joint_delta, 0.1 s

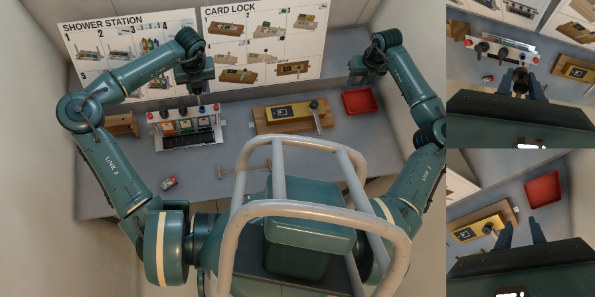R joints 84 44 -83 61 -95 90 17, 581 -357 190, 1 0 -100, 0 -100 0, 34. L joints 113 36 -111 90 -72 83 60, 503 179 277, 1 0 -100, 17 -98 0, 31. Torso joints 444. Base. Camera 8 100 1089, 35 0 -94, 0 -100 0

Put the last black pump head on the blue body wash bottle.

L500490488499504484504484 B500500500
